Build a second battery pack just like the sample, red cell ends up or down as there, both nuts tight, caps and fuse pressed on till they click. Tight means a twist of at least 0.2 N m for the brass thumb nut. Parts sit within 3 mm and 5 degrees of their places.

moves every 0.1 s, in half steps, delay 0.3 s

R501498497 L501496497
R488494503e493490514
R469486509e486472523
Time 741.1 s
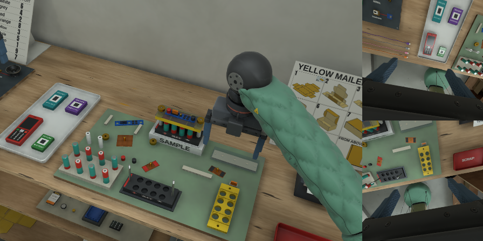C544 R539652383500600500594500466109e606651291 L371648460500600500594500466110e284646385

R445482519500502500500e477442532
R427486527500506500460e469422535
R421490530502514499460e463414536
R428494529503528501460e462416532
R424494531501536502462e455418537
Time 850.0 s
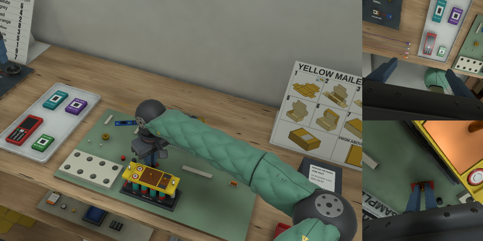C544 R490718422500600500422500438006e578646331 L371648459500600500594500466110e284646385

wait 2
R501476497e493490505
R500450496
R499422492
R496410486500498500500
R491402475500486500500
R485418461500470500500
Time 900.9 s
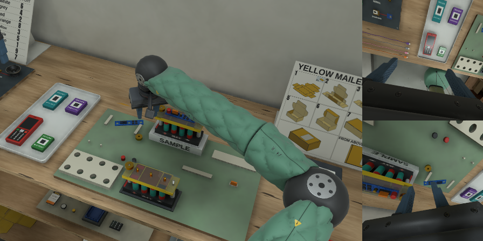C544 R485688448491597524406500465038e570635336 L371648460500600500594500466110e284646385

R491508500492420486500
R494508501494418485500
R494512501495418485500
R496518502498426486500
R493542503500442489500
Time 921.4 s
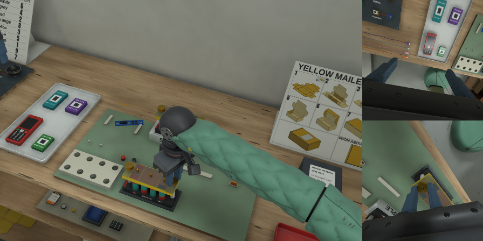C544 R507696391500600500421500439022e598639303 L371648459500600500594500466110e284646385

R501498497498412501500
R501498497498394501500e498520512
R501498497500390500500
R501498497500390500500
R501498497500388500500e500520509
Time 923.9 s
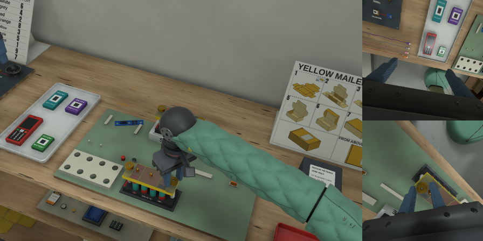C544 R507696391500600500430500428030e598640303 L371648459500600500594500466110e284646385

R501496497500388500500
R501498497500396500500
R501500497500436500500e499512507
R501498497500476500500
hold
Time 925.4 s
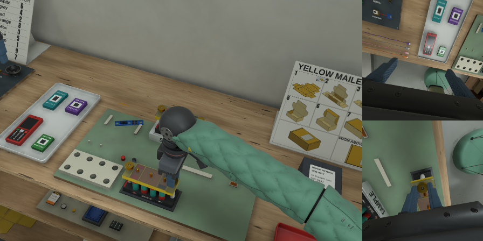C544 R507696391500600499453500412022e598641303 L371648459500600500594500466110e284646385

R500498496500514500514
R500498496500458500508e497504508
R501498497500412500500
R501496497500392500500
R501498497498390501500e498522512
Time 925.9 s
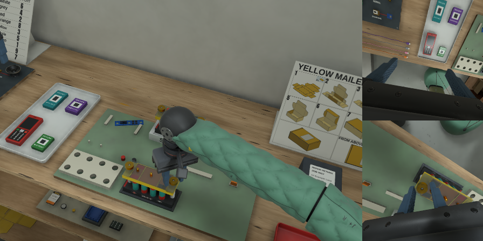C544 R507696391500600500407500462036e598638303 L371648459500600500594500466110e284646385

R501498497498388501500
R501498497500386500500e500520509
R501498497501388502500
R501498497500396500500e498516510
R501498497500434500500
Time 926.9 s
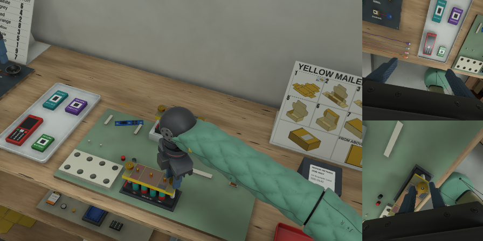C544 R507696391500600499539499408028e598644304 L371648459500600500594500466110e284646385

R503498497500612500493e492490508
R503498497500610500504
R502498495500612500500
R502498495499604498500e494488507
R500498496499568498500
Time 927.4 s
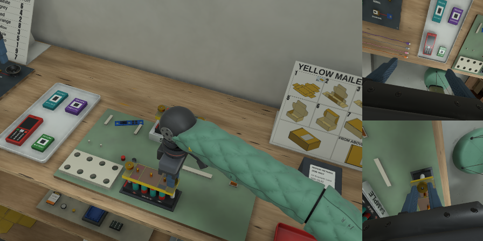C544 R507696391500600500453500412022e598641303 L371648460500600500594500466110e284646385

R500498496500514500515
R500498496500458500508
R501498497500412500500e498514510
R501498497500392500500
R501496497500388500500
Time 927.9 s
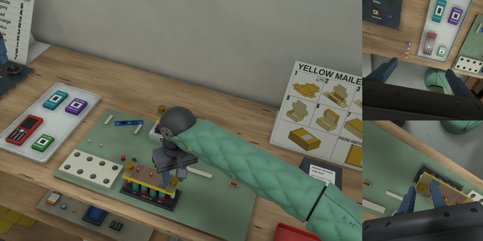C544 R507696391500600500407500462037e598638303 L371648459500600500594500466110e284646385

R501498497500388500500e498522512
R501498497500390500500
R501496497500388500500
R501498497498394501500e498516510
R501498497498436501500
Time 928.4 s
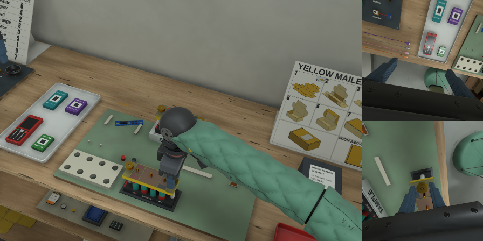C544 R507697391500600500476500403030e598642303 L371648460500600500594500466110e284646385

R501496497500486500487
R501498497502544499500
R501498497502588499500
R501498497500608500500e494490507
R501498497500612500500
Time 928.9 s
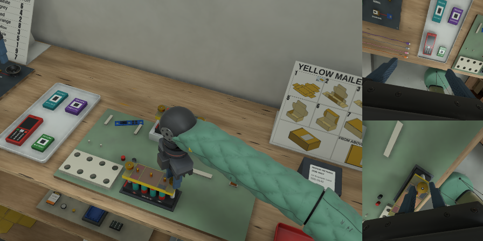C544 R507696391500600499543499410029e598644304 L371648460500600500594500466110e284646385

R501498497500612500493
R500498496500612500504e492488508
R500498496500610500500
R500498496500602500500
R500498496500566500500
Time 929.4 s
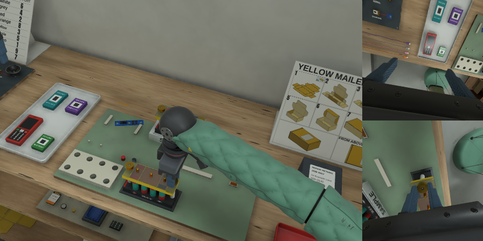C544 R507696391500600500452500412022e598641303 L371648459500600500594500466110e284646385

R500498496500516500514
R500498496500458500508e494506511
R501498497498412501500
R501498497498392501500e497518512
R501498497500388500500
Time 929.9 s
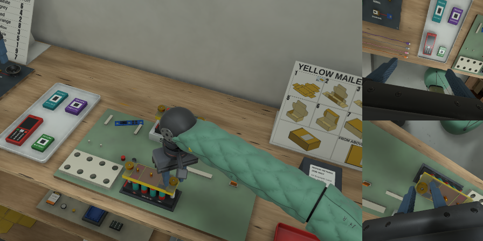C544 R507697391500600500407500463036e598639303 L371648459500600500594500466110e284646385

R501498497500388500500
R501498497500390500500e497518512
R501496497501390502500
R501498497500396500500
R501500497500436500500
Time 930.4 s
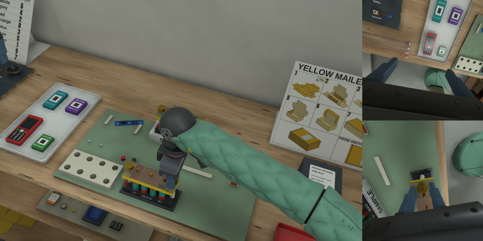C544 R507697391501600499476500403030e598642303 L371648460500600500594500466110e284646385

R499496498500486500487
R501498497500544500500e496496506
R501498497500588500500
R501498497500608500500e492486508
R501498497500612500500
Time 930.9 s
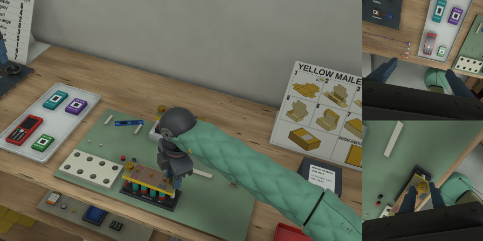C544 R507696391500600500543500410024e599645304 L371648460500600500594500466110e284646385

R503498497500614500493
R502498495500614500504e495488504
R502498495500612500500
R502498495500606500500
R500498496500566500500
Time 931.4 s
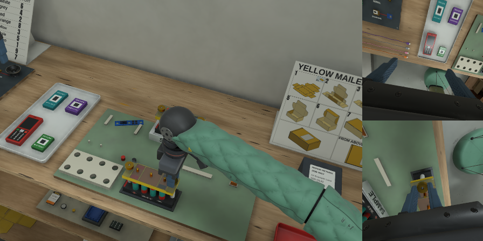C544 R507697391500600500453500412022e598641303 L371648460500600500594500466110e284646385

R500498496497516499514
R500498496497458499508e496504511
R501498497500412500500
R501498497501392502500
R501498497500390500500e497520512
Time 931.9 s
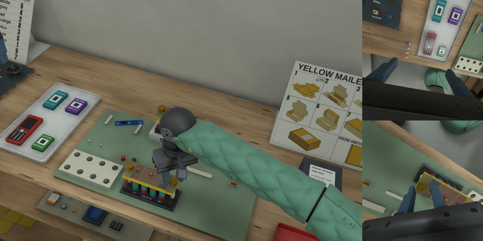C544 R507697391500600500407500462036e598639303 L371648459500600500594500466110e284646385

R501498497500388500500
R499496498500386500500e500518509
R501498497498388501500
R501498497498396501500e498514510
R501498497500434500500
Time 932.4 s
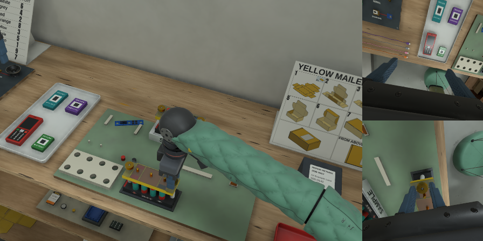C544 R507697391501600500476500403030e598642303 L371648459500600500594500466110e284646385

hold
hold
hold
R501498497500546500487
R501498497500592500500
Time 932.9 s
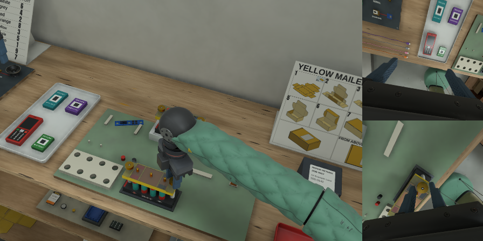C544 R507697391501600500545499411030e598644304 L371648460500600500594500466110e284646385

R501496497500612500500e497490503
R501496497502610499500
R501498497502610499500
R501498497500612500493e495486504
R501498497500612500504
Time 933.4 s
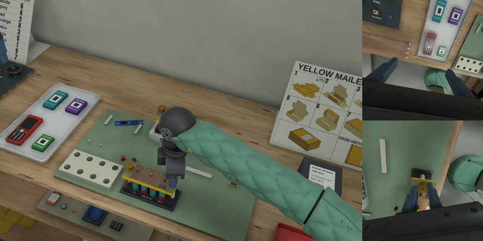C544 R507697391500600499491499400022e598643304 L371648460500600500594500466110e284646385

R500498496500602500500
R500498496500566500500
R500498496500516500514
R500498496500458500508
R501498497500412500500e498512510
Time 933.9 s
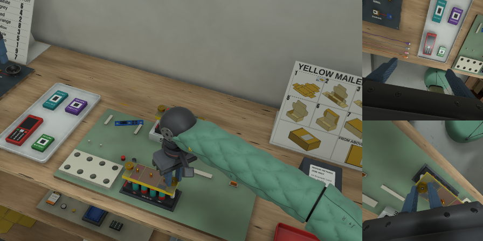C544 R507697391500600500411500455022e598639303 L371648460500600500594500466110e284646385

R501498497500392500500
R501496497500388500500
R501498497498390501500e498522512
R501498497500390500500
R501498497500388500500e500520509
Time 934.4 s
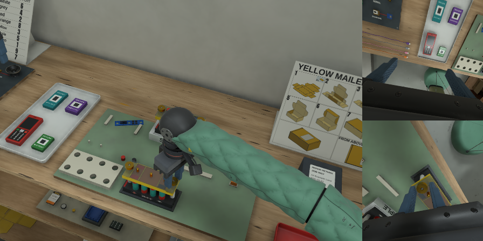C544 R507697391500600500439500421030e598640303 L371648459500600500594500466110e284646385

R501498497500398500500
R501496497500436500500
R501498497500484500482
R501498497500542500500e496494506
R501498497500588500500
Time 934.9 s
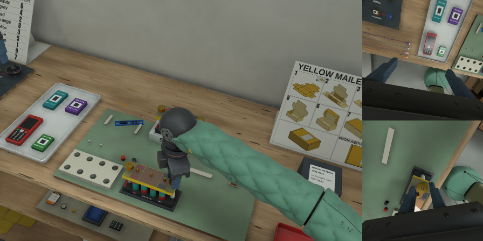C544 R507697391500600500535500406030e599645304 L371648459500600500594500466110e284646385

R501496497500610500500
R501496497500610500500e492488508
R501496497500610500500
R500496496502612499500
R500496496502612499500e492488508
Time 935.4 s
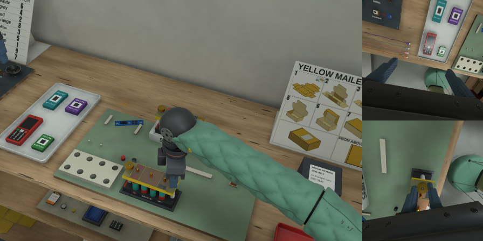C544 R507697391500600499492499400022e598643304 L371648460500600500594500466110e284646385

R500498496500604500500
R501498497498566501500
R501498497500514500514
R500498496500458500507e494506511
R498496496500412500500
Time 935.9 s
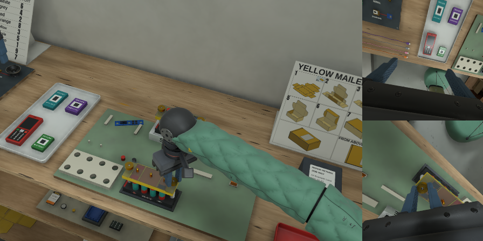C544 R507697391500600500410500455022e598639303 L371647459500600500594500466110e284646385

R501496497500390500500
R501498497498388501500e498520512
R501500497498390501500
R501496497501388502500
R501498497501390502500e499516507
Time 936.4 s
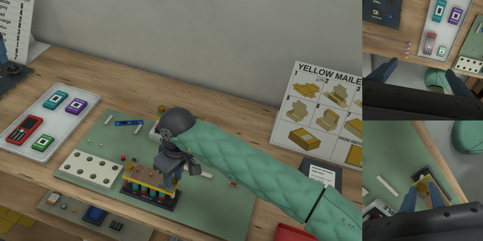C544 R507697391501600500439500421029e598641303 L371648459500600500594500466110e284646385

R501498497500396500500
R502496499500434500500
R501498497500484500482
R501498497500542500500
R501498497500588500500
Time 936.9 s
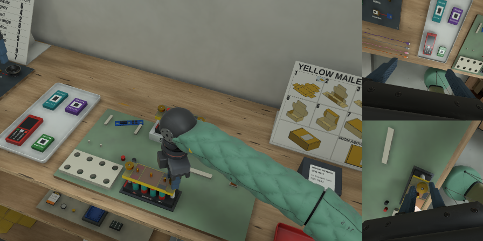C544 R507697391500600500535500406029e598644304 L371648459500600500594500466110e284646385

R501496497500610500500e492488508
R501496497502612499500
R501496497502610499500
R501496497500614500500e494488507
R501498497500610500500
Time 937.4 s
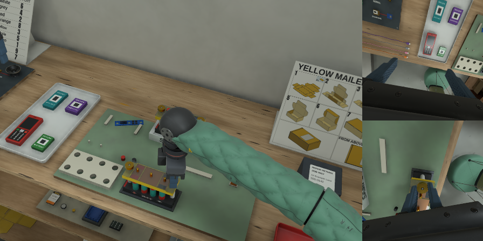C544 R507697391500600499491499400023e598643303 L371648460500600500594500466110e284646385

R500498496499604498500
R500496496499566498500e494490507
R500498496500518500514
R500498496500458500507
R501498497500410500500
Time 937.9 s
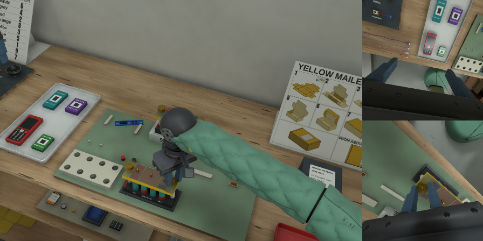C544 R507697391500600500411500454023e598639303 L371648459500600500594500466110e284646385

R502498499500392500500e498520512
R501498497500390500500
R501498497500390500500
R501498497498386501500e500520509
R501496497498388501500
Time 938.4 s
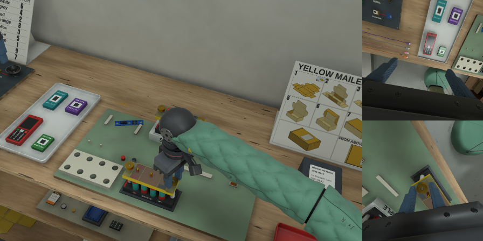C544 R507697391500600500439500421030e598641303 L371648459500600500594500466110e284646385

R501496497500396500500
R501498497500436500500e499510507
R501498497500484500482
R501498497500542500500
R501496497500588500500
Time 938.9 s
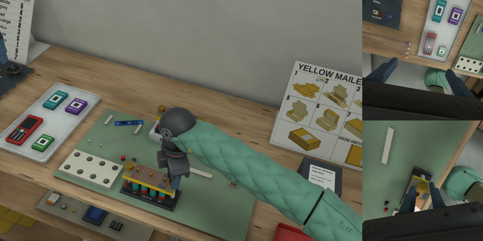C544 R507697391501600500535499406030e598645304 L371648460500600500594500466110e284646385

R501496497502608499500e497490503
R501496497502610499500
R501496497500612500500e495486504
R501498497500610500500
R500496496502612499500
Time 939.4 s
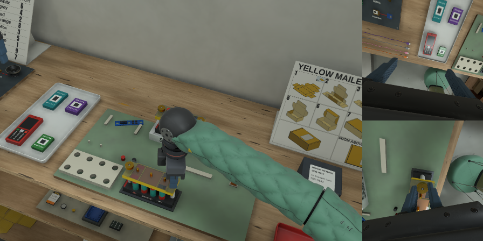C544 R507697391500600499492499400023e598643304 L371648460500600500594500466110e284646385

R500496496502604499500e492488508
R500498496500564500500
R501498497497524499514
R501498497497492499507
R501498497503498501500
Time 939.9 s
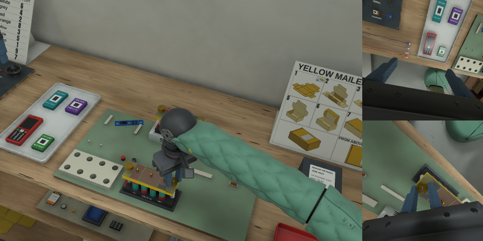C544 R507697391500600500411500454023e598639303 L371648460500600500594500466110e284646385

R501498497503506501500
hold
hold
hold
hold
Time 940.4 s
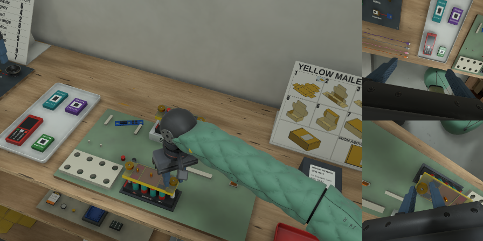C544 R507697391500600501407500462030e598639302 L371648459500600500594500466110e284646385

R501496497500492500500
R501496497500454500500
R501498497500414500500e500516509
R501498497500394500500
R501498497500392500500
R501498497502390499500e498518510
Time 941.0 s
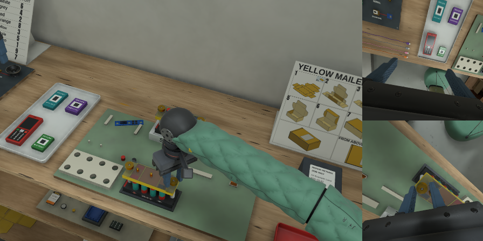C544 R507697391500600500419500442030e598640303 L371648459500600500594500466110e284646385

R501498497502390499500
R501498497500392500500
R501498497500396500500e498518510
R502496499500434500500
hold
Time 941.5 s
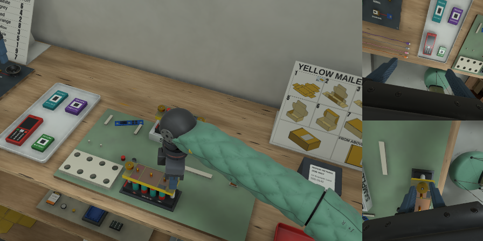C544 R507697391500600501507501400030e599643303 L371648459500600500594500466110e284646385

hold
hold
R501498497500546500482
R501498497500592500500e494490507
R501498497501610502500
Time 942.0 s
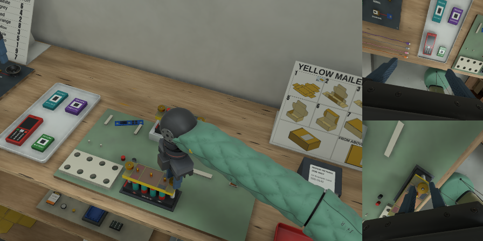C544 R507697391500600500545500411030e599645303 L371648460500600500594500466110e284646385

R499496498501612502500
R501498497500612500500e494490507
R501498497500612500500
R501498497500500500500
hold
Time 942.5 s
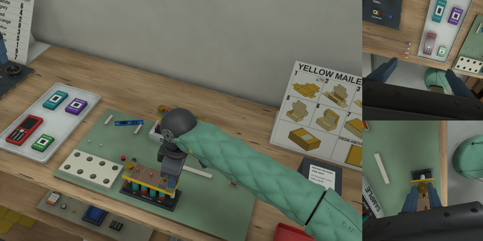C544 R507697391500600500462500407022e599643303 L371648459500600500594500466110e284646385

hold
hold
hold
R501498497500498500515
R501498497500498500508
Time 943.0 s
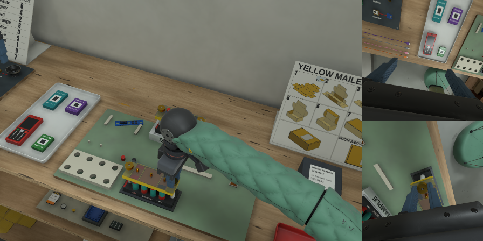C544 R507697391500600500452500412022e598642303 L371648459500600500594500466110e284646385

hold
hold
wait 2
R496478500
R486462504500496500500e486484519
R469466509500474500500e478484534
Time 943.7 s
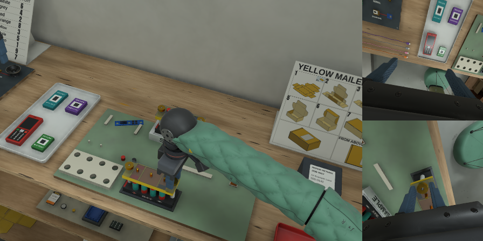C544 R507697391500600500453500412030e598642303 L371648460500600500594500466110e284646385

R450482515500450500500e470496550
R432492525500436500500e456504569
R421496530500428500500e450508576
R419498529500422500500e449510574
R426500526503424501500
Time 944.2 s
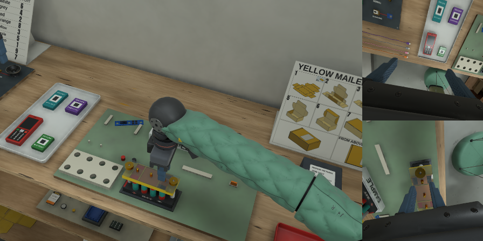C544 R497691395500600500482500402030e592639312 L371648459500600500594500466110e284646385

R439504520503440501500
R448510516500456500500
R465518511500476500500
R483524505
R496516500
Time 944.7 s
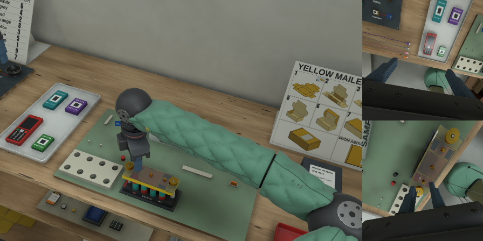C544 R479692402500600500539500408030e582640326 L371648460500600500594500466110e284646385

hold
hold
hold
hold
hold
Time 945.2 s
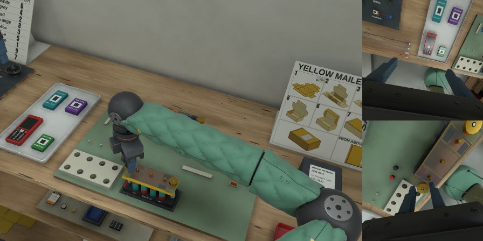C544 R476697403500600500545500411030e579643330 L371648459500600500594500466110e284646385

R501496497500546500482
R501496497500592500500e492488506
R501498497500608500500
R501498497500612500500e493484503
R501498497500614500500
R501498497500612500500
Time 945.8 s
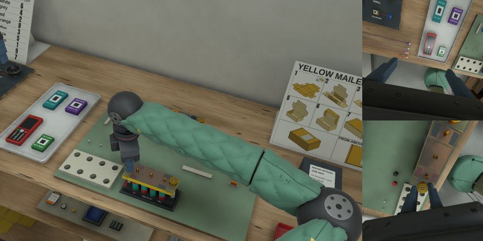C544 R475696403500600500514500401023e579641330 L371648460500600500594500466110e284646385

R500498496500610500500e493484503
R500498496500604500500
R500498496500564500500
R500498496500516500514
R500498496500458500507
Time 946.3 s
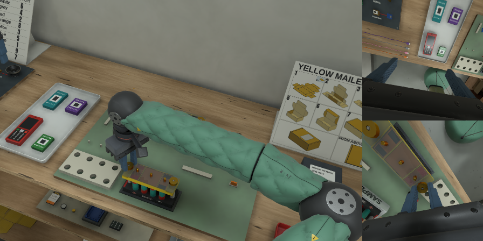C544 R476697403500600500421500439023e578635329 L371648460500600500594500466110e284646385

R501498497500412500500e500524509
R504496498500390500500
R501498497500388500500
R501498497500388500500e497530512
R501498497500390500500
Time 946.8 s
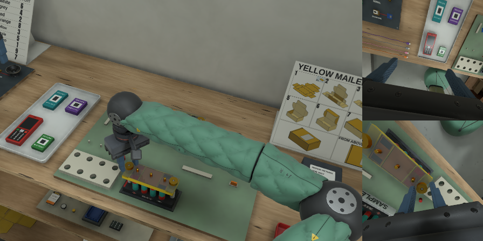C544 R475697403500600500424500435030e578636329 L371648459500600500594500466110e284646385

R501496497500388500500e496524511
R501496497500396500500
R501498497500436500500
R501498497500484500482
R501496497500544500500
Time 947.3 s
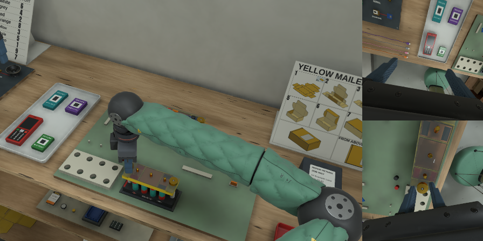C544 R476697403500600500518500402030e579641330 L371648459500600500594500466110e284646385

R501496497500588500500e492488506
R501498497500606500500
R501498497500614500500e493484503
R501498497500612500500
R501498497500610500500
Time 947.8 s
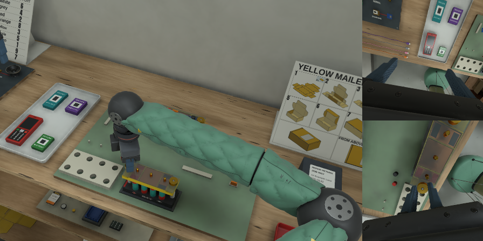C544 R476697403500600500514500401023e579641330 L371648460500600500594500466110e284646385

R501498497500614500500e493482503
R501498497500606500500
R501498497500564500500
R501498497500516500514
R501498497500458500507
